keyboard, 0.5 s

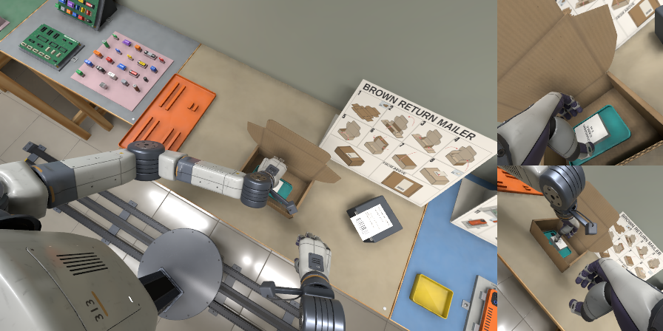R 153 684 -29, 0 100 0, 25 0 97, 31, tips 15 24 124, 21 70 126, 4 70 126, -13 70 122, -28 73 110. L 102 778 201, 0 100 0, -56 0 -83, 61, tips 15 -9 124, 21 -85 125, 4 -85 125, -13 -85 121, -27 -83 111. Base. Camera 1645, 2 95 31, 100 -2 0

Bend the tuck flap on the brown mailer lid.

L> a73 r64 w14 k4 e2 l5
